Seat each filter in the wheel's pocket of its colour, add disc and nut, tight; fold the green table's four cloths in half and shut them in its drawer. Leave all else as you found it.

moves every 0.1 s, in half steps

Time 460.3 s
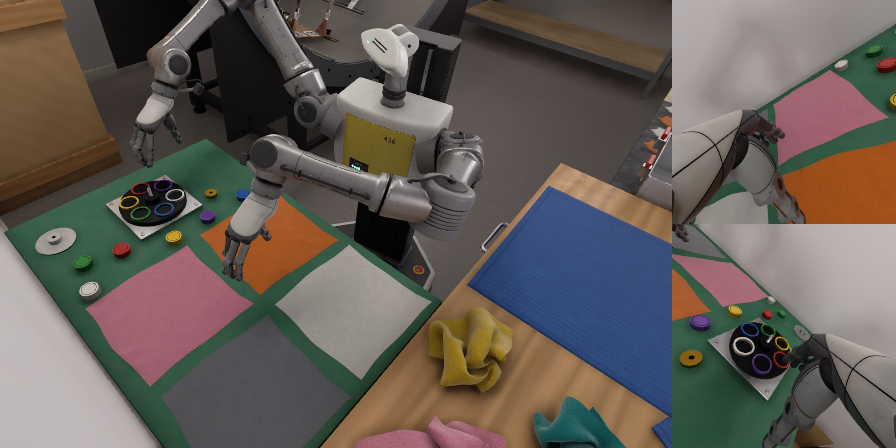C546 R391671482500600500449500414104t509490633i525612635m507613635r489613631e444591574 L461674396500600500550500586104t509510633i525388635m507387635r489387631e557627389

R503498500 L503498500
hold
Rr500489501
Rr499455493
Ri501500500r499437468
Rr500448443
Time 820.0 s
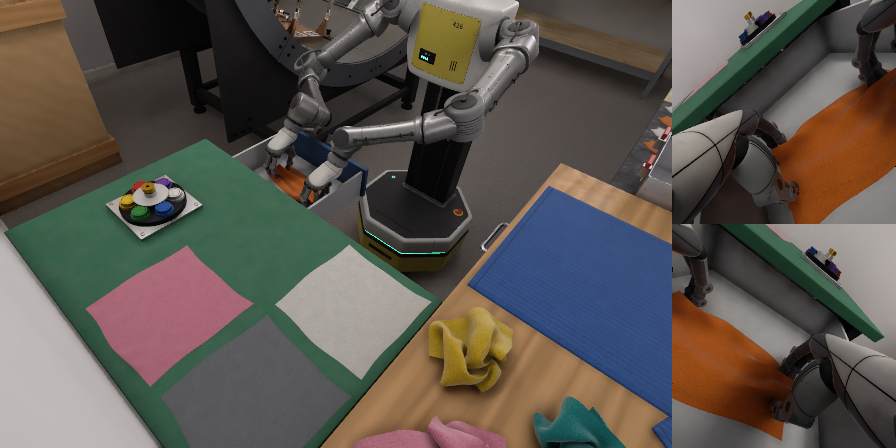C546 R465725534500600500424500436038t515526633i525581635m507581634r489544566e486679639 L497725496500600500579500562047t514479634i525417635m507415635r489456566e595638490

Rt499499500i500498500r500501498 Lt500499500r500499498
Rt499498500r500501500 Li500502500m500502500r500499500
Rt499498501i500499500m500500501r500500502 Lr500500501
Rr500499503 Lr500501502
Rr500499503 Lr500501502
Rm500499500 Lr500500502
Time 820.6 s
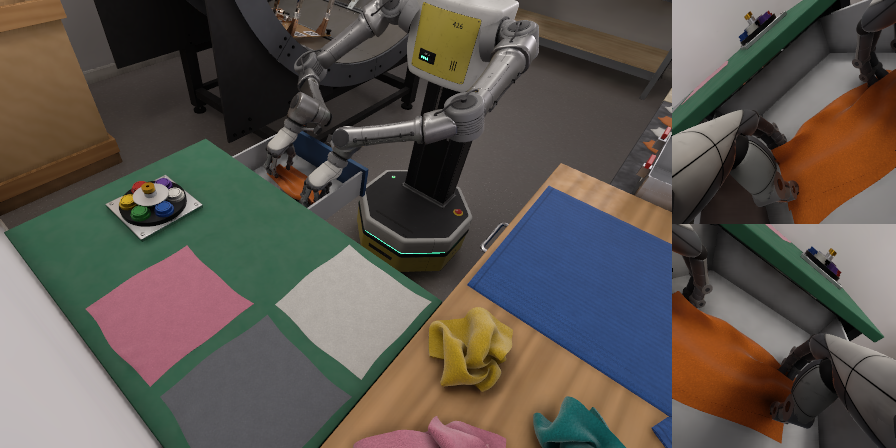C546 R465724534500600500424500436039t514525634i525580635m507580635r489544568e486679639 L497725496500600500579500562044t514479634i525420635m507418635r489456567e594638490

Ri500499500r500500502 Lr500500502
Rt500499500i501500500m501500500 Lt499500500
Rt499494500i500504500m500505500r500500502 L503500503t499505500i500495500m500495500r500500502
R504500501t498487500i500511500m500512500r500500502 L504500504t498511500i500488500m500489500r500500502
R506500503t497484500i500514500m500514500r500500502 L506500503t498515500i500485500m500487500r500500502
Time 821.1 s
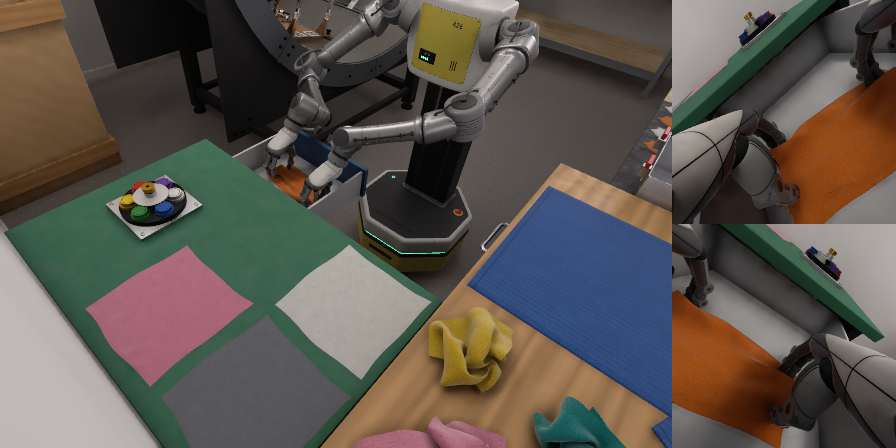C546 R465724534500600500424500436048t513520634i525584635m507584635r489544570e486679639 L497725496500600500579500562054t513483634i525414635m507413635r489456570e595638490

R507500504t498486500m500512501 L506500503t498513500i500489500
Rt498490499m500508500 L506500503t498510499
R504500504t499493499m500506500 L504500504m500497500
Rt500499500m500505501
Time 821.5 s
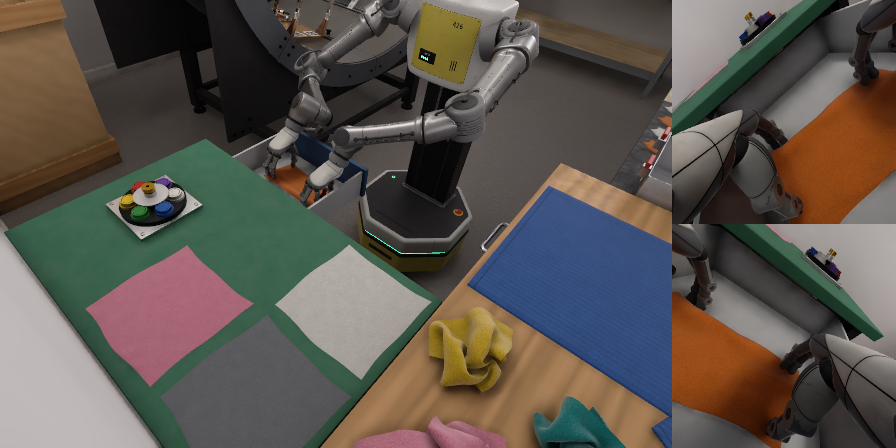C546 R466725534500600500424500436074t511505633i526594635m507596635r489544571e486680640 L498725497500600500579500562077t511497633i525404635m507404635r489456571e595638490

R501500501t500502500m500503501 Lt500501500
Rt500504501i500498501m500500501 Lt500498501m500499501
Rt500507500i500496500m500496500r500500499 Lt500497501
Rt500509500i499494500m500494500r500500497 Lt501497501
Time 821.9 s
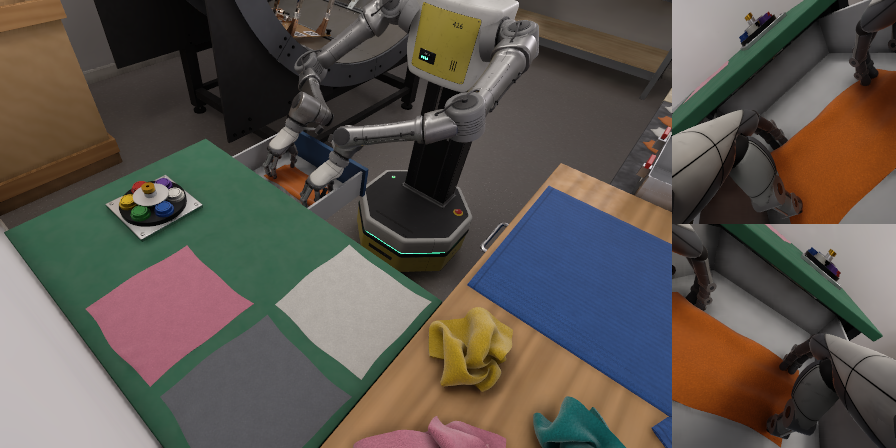C546 R466724534500600500424500436068t512509634i526592635m507595635r489544571e486680640 L498725497500600500579500562077t511496634i525404635m507403635r489456571e595638490

Rt500506500m500495500 Lt500497500
Rt500504500i500496500m500495500r500500497
Rt500502500r500500497
Rt500501500
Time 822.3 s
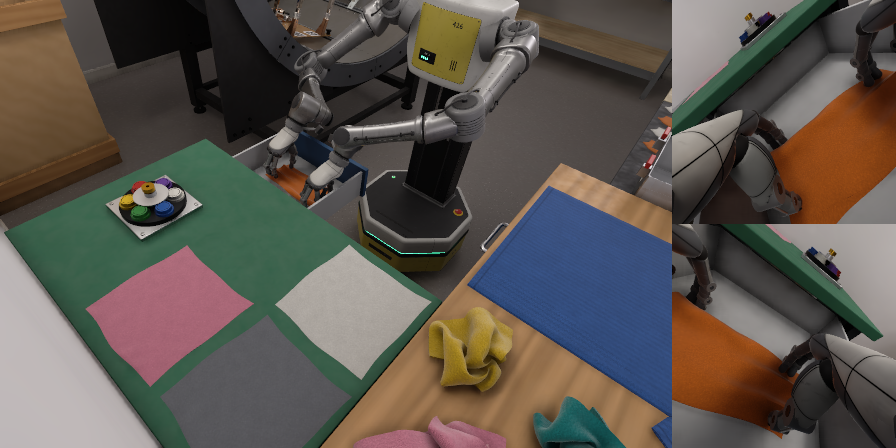C546 R466725534500600500424500436059t513514634i525587635m507590635r489544567e486680640 L498725497500600500579500562075t511494634i525404635m506403635r489456571e595638490

Rt500501500i500498500m500498500r500501499
Rr500500501 Lm501499500
hold
Rr500500502
Rm500499501r500500502 L503500500
L503498500497500503500m500499500
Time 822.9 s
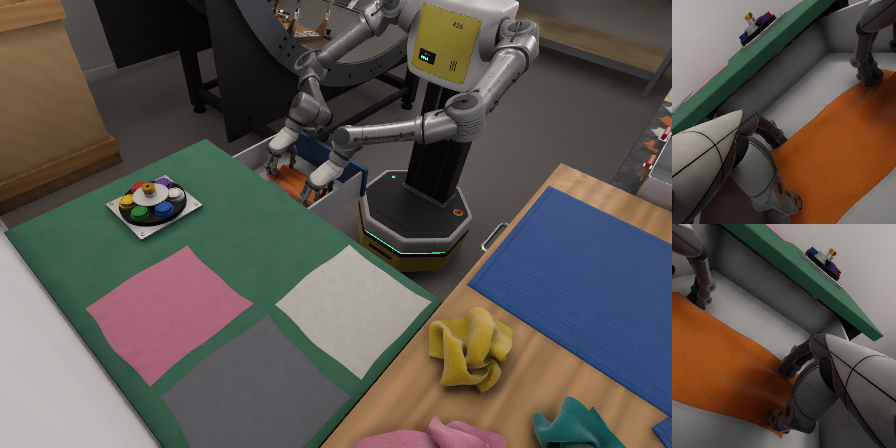C546 R466724534500600500424500436057t513514634i525586635m507589635r489544568e486680640 L498725497500600500579500562075t511494634i525404635m507403635r489456571e595638490

L504496501494500506500
Ri500499500r500500501 L504494501495500509500
Rm500499500 L504494501493500510500m500501500
L504494501493500510500
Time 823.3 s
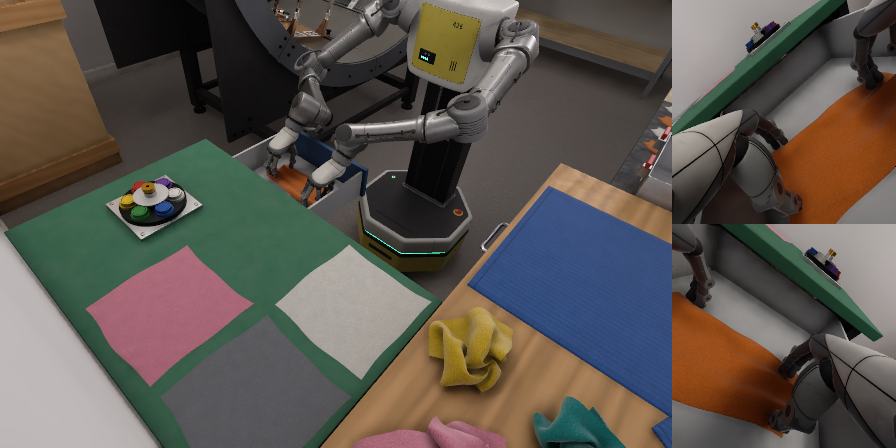C546 R466724534500600500424500436056t513514634i525585635m507588635r489544569e486680640 L498724497494600495578508562075t511494634i525404635m507403635r489456571e596638489

L503494503492500509500i500501500
Rr500500501 L503496503494500506500t500498500
L506498503t500494500i500503500m500503500r500500499
L506498503t500498500r500500501
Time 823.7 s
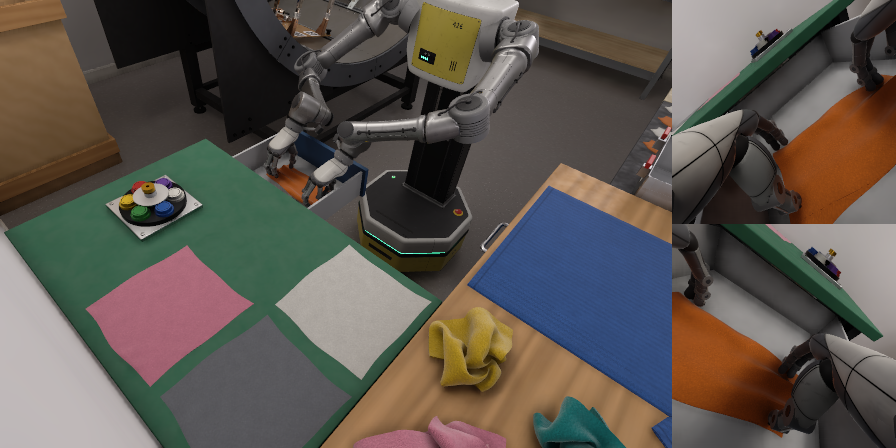C546 R466724534500600500424500436056t513514634i525585635m507588635r489544570e486680640 L498723497491599493578512561070t512491634i525406635m507405635r489456571e597638488

L506500503t500499500i500501500m500501500
L506500503t500494500i500504500m500503500r500500499
L507500504t501488499i500507500m500506499r500500497
Lt501485499i500508500m500508499
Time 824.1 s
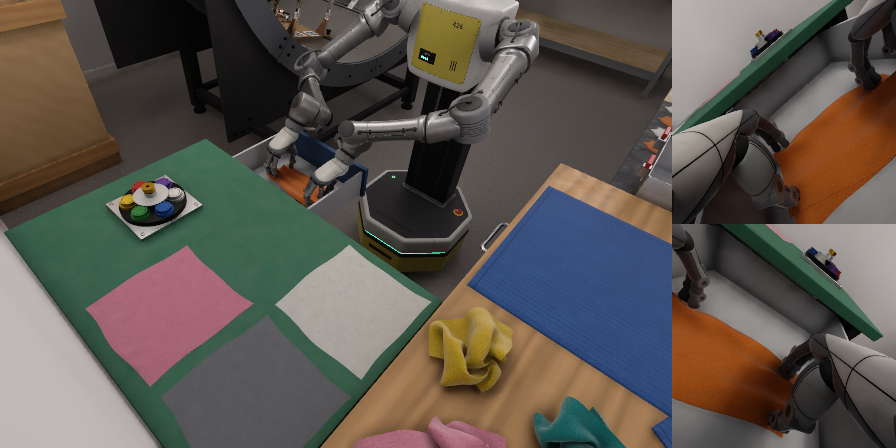C546 R466724534500600500424500436056t513514634i525585635m507588635r489544570e486680640 L499723498491599492578512561056t513483634i525411635m507410635r489456569e598638488

Lt500489499i500507500m500507499r500500497
Lt500495500i500505500m500506500r500500497
Lt499499500i500504499r500500497
Li500503500m500503501r500500497
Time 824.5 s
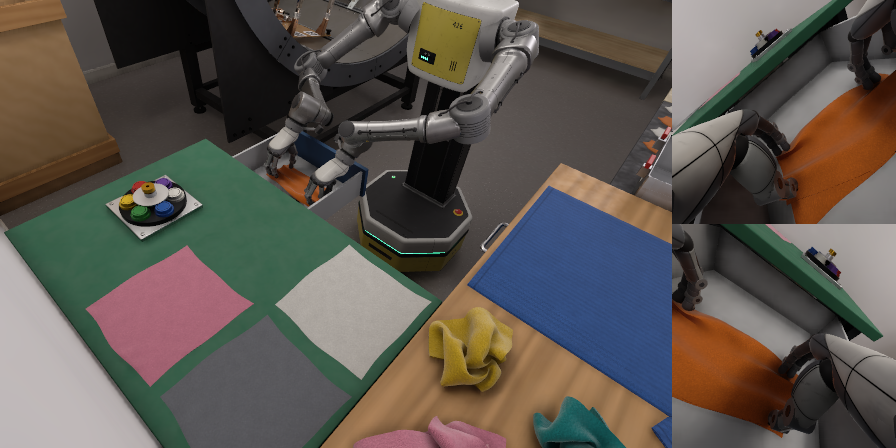C546 R466724534500600500424500436056t513514634i525585635m507588635r489544570e486680640 L499723498491599492578512561042t514476633i525418635m507417635r489456566e598638488

Li500502500r500499498
Lt499501500m500502500
Li500501500r500500501
Lr500500503
L500498500501500499500t500501500
L500500500504500496500r500500503
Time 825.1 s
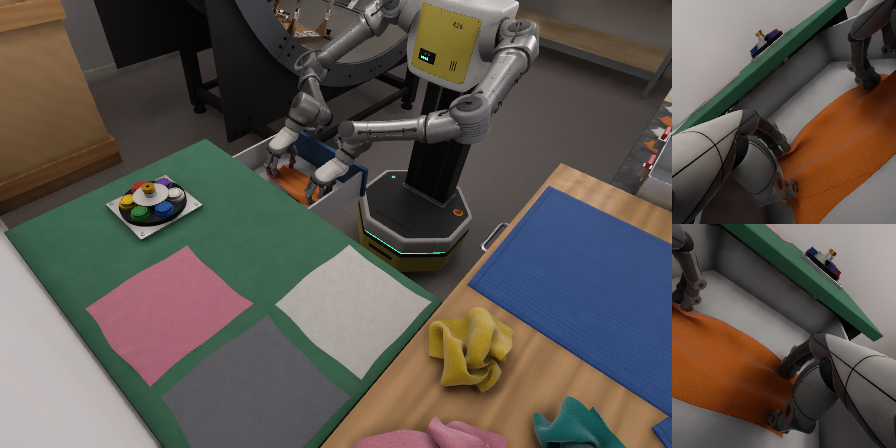C546 R466724534500600500424500436056t513514634i525585635m507588635r489544570e486680640 L499723498491599493578511561042t514477633i525420635m507419635r489456567e598638488

L500502500506500494500
L501502499506500494500r500501502
L501502499506500494500
L501502499506500494500
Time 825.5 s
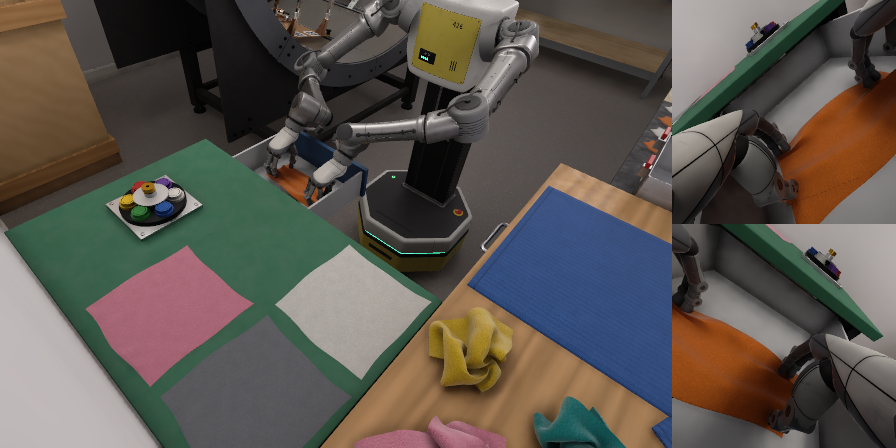C546 R466724534500600500424500436056t513514634i525585635m507588635r489544570e486680640 L499724498496600497578506562042t514477633i525420635m507419635r489456569e597638489

L500502500506500494500
L500502500506500494500r500500501
L501502501504500496500
hold
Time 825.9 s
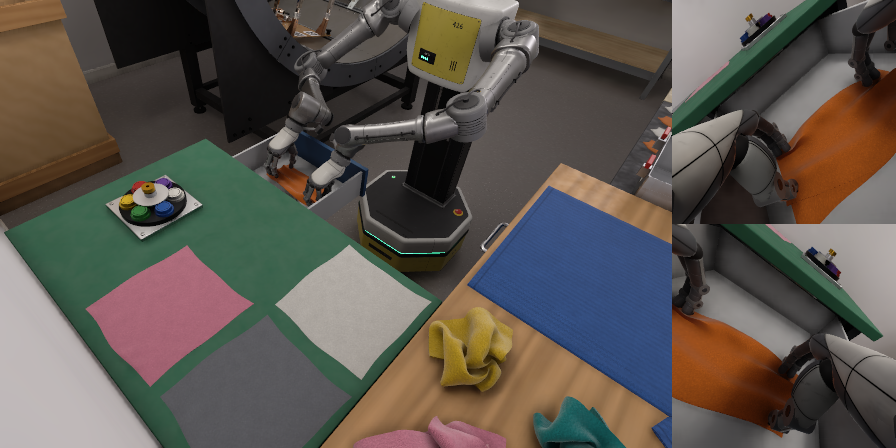C546 R466724534500600500424500436056t513514634i525585635m507588635r489544570e486680640 L499725498500600500579500562042t514477633i525420635m507419635r489457570e596638489

hold
L504502501t500501500
L507502501t499504501i500497501m500497501
L509502503t498510501i500491501m500491501r500500501
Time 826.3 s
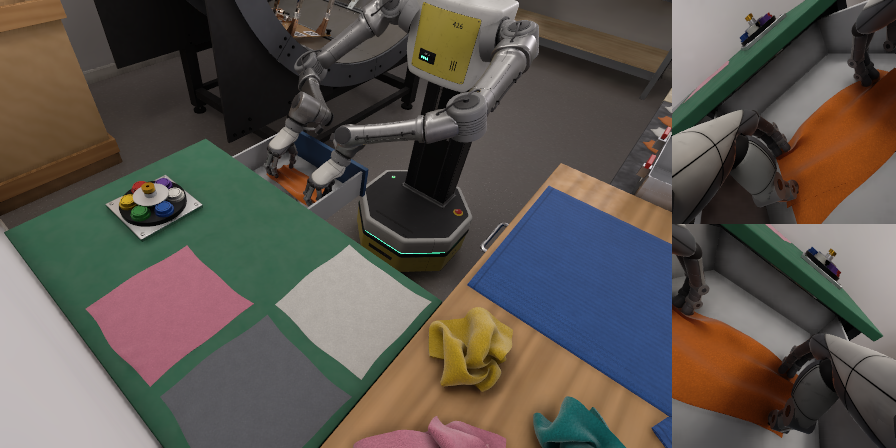C546 R466724534500600500424500436056t513514634i525585635m507588635r489544570e486680640 L499724498500600500579500562043t514478634i525419635m507419635r489457570e596638489

L509502503t498514500i500486500m500487500
L507502504t498513500i500487500m500488500
L507502504t498510499i500490499m500490500
L507502504t499507499i500494499m500493500
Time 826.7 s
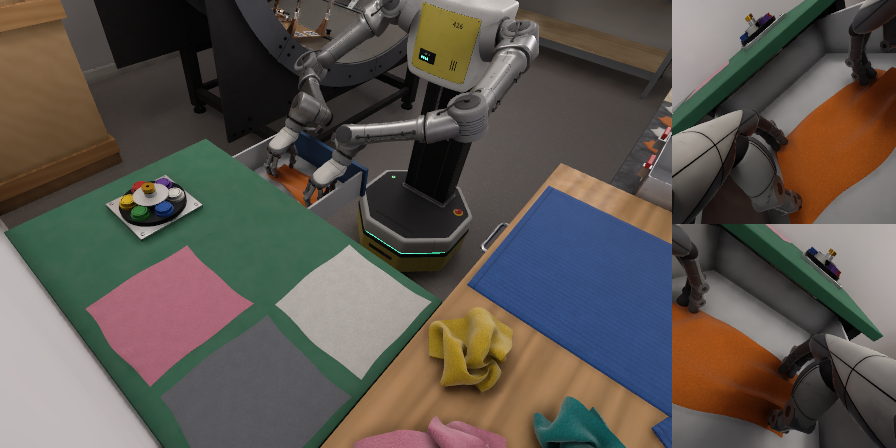C546 R466724534500600500424500436056t513514634i525585635m507588635r489544570e486680640 L500725499499600500579500562074t511494634i525403635m507405635r489457571e596638489

L507502504m499494500
L507502504t500501500i500501500
L509502503t500498501m500499501
Lt500492501i500505501m500504501r500500499
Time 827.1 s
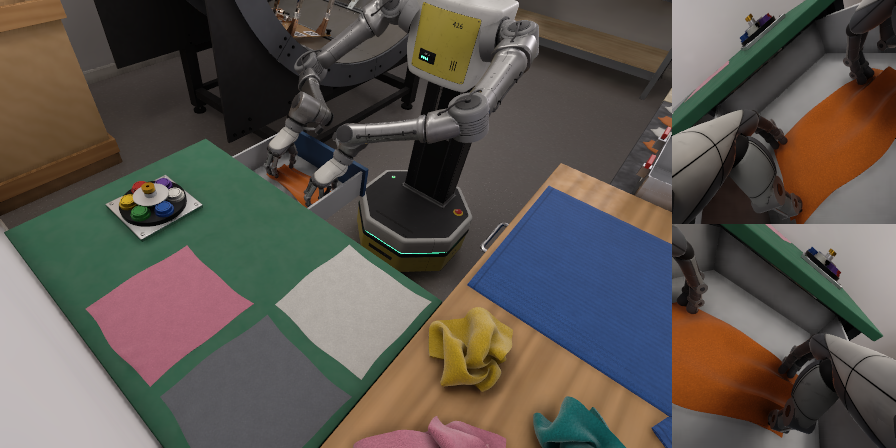C546 R466724534500600500424500436056t513514634i525585635m507588635r489544570e486680640 L501725499499600500579500562078t511496634i525403635m507401635r489457571e597638488

Lt501488500i500506500m500507500r500500497
Lt500487500i500506501m500509500
Lt500491500i500505500m500507500r500500497
Lt500495500i500505500m500505500r500500497
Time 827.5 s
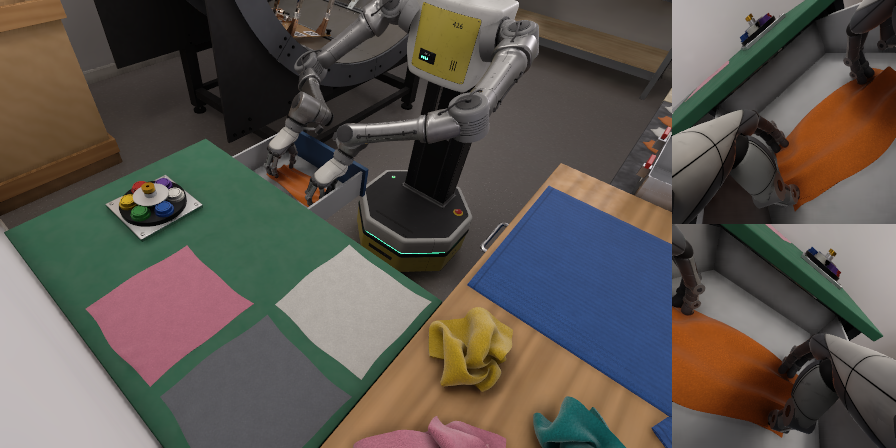C546 R466724534500600500424500436056t513514634i525585635m507588635r489544570e486680640 L501724499500600500579500562057t513483634i525410636m507410635r489456567e597637488

Lm500504500r500500497
Lt500499500i500503500m500503500r500499497
Li500503500
Lm500502501r500499501
Lr500500502
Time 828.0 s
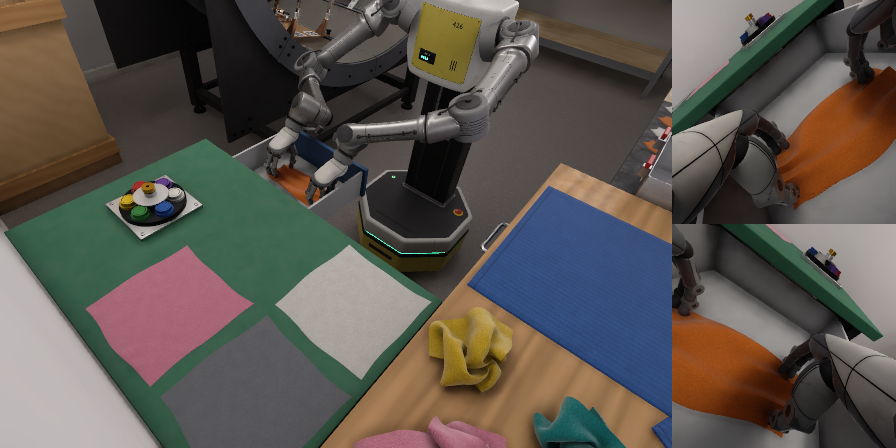C546 R466724534500600500424500436056t513514634i525585635m507588635r489544570e486680640 L501724499500600500579500562053t513483634i525413635m507413635r489456564e597637488

Lr500500503
Li500501500m500501500r500501503
hold
Rt500498500i500503500m500502500 L506502503t499504500i500497500m500497500
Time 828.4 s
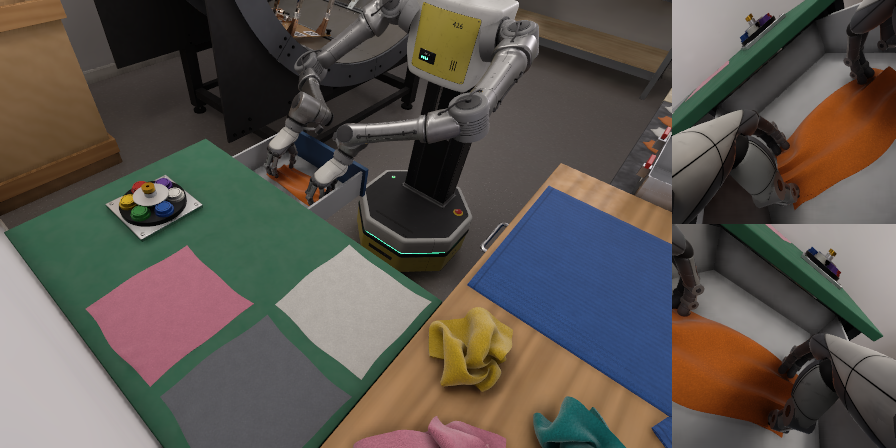C546 R466724534500600500424500436056t513514634i525585635m507588635r489544570e486680640 L501724499500600500579500562052t513483634i525415636m507414635r489456568e597637488

Rt499492500i500510500m500508500r500500501 L507502504t498512500i500489500m500489500r500500502
R504500501t498489500i500514500m500511500 L507502504t497517500i500484500m500484500r500500503
Rt498490500i500512500m500511501 L507502504t498515499i500486499m500485500
Rt499493500i500507500m500508501 Lt498511499i500490499m500489500
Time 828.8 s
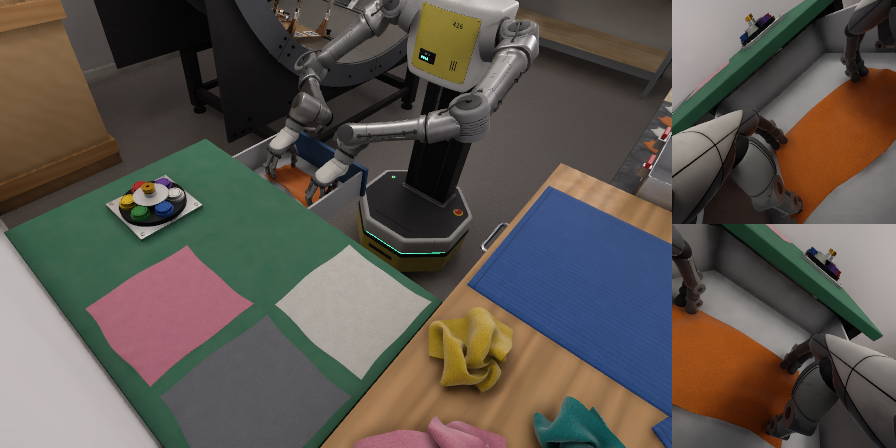C546 R466725534500600500424500436077t511504634i525598636m507597635r489544571e486680640 L502725500500600500579500562082t511498634i525399635m507400635r489456571e597637488

R501500501t500498500i500502500m500506501 L506502503t499505499i500497500m500493500
L506502503t500501500
R503502503m499503500 L507502504t500498500i500502500
Lm500499501
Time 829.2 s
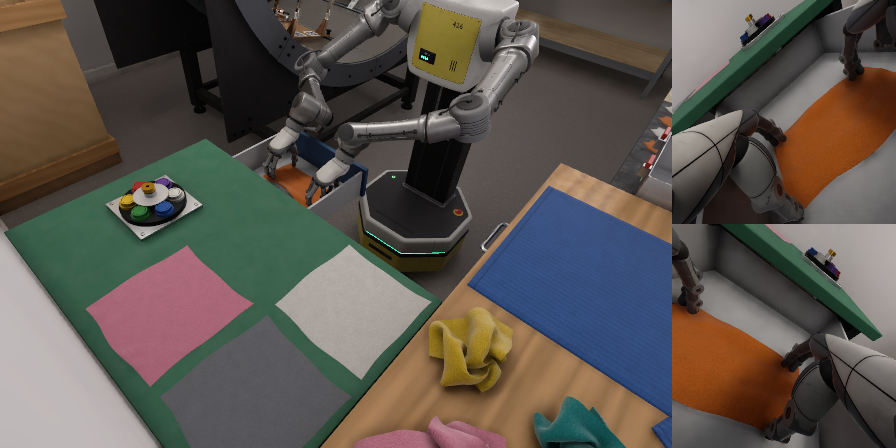C546 R466724535500600500424500436083t511502634i525600636m507602635r489544571e487680641 L502725501499600500579500562091t510502634i525397635m507394635r489456571e598637488

Rm499501500 Li500501500m500501501
Rt500503500i500499500m500498500
Rt500508500i500497500m500495500r500500498 Lm500503501
Rt500512500i500494500m500493500r500500497 Lm500503501
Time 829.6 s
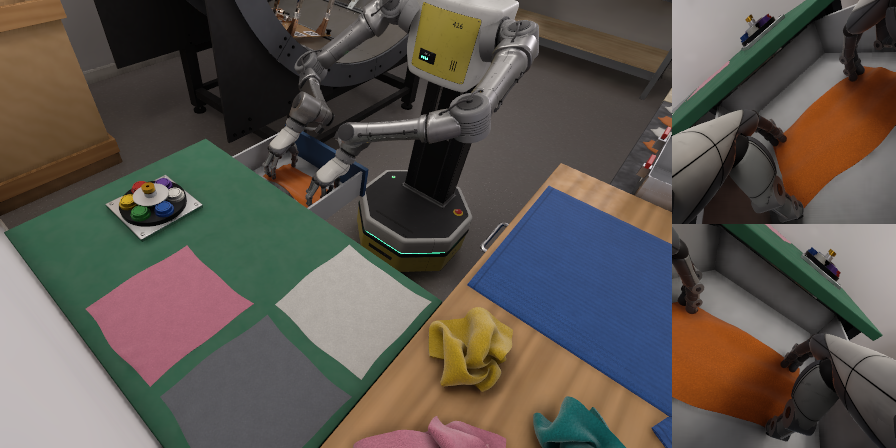C546 R466725535500600500424500436076t511507634i525598636m507601635r489544570e487680641 L502725501499600500579501562089t510501634i525398635m507394635r489456571e598637488

Rt500508500r500500497 Lm500504501
R503500500t500504500i500496500m500495500r500500497 Lm500504501
Rt500502500i500496500m500495501r500500497 Lm500505500
Rt500501500r500500497
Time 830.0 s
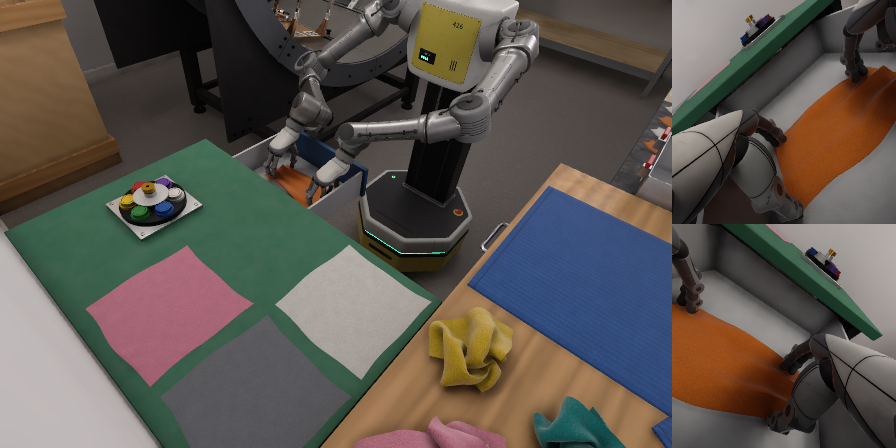C546 R466725535500600500424500436065t512513634i525593635m506595635r489544567e487680641 L502724501499600500579501562088t510501634i525398635m507396635r489456571e598637488

Rr500501499
Ri500498500m500498500r500500501 Lm499503501
Rr500500502
R503498500m500498500r500499502 L504498501
R503492500r500500502 L504494501
